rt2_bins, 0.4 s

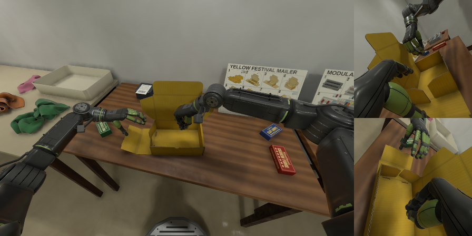R 493 -24 136, 0 0 -100, 45 90 0, 0, tips 14 39 123, 21 48 125, 4 50 125, -12 51 122, -28 53 109. L 512 204 109, -4 -58 -81, -16 81 -57, 96, tips 18 11 123, 20 -102 125, 4 -106 126, -13 -107 121, -29 -104 102. Base. Head 0 45. Camera 105 1 585, 71 0 -71, 0 -100 0

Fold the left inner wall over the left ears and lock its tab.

0 129 128 100 130 128 130 255 128 128 128 128 128 128 128 128 128 128 128 128 128 128 128 125 156 123 137 119 121 62 126 114 129 129 139 129 128 139 128 128 141 128 128 136 132 128 128 128 128 128
